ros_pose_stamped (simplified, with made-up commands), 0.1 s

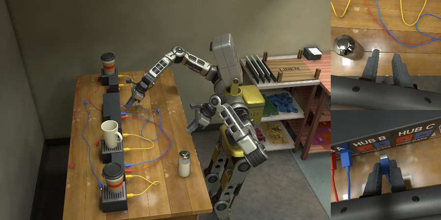R 618 -144 1142, 59 1 -81, 0 -100 -1, 15. L 344 297 1301, 57 -9 -82, -17 -99 0, 24. Base. Camera 633 1548 2411, -11 -78 -61, -99 14 0
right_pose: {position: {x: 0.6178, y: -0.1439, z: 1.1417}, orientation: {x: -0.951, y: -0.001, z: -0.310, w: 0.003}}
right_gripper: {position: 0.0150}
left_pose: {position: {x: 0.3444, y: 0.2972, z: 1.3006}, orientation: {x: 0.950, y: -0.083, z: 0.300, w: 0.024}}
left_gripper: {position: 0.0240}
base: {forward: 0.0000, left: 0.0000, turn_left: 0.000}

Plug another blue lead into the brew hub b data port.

right_pose: {position: {x: 0.6222, y: -0.1454, z: 1.1410}, orientation: {x: -0.958, y: -0.001, z: -0.287, w: 0.002}}
right_gripper: {position: 0.0004}
left_pose: {position: {x: 0.3444, y: 0.2972, z: 1.3005}, orientation: {x: 0.950, y: -0.083, z: 0.300, w: 0.024}}
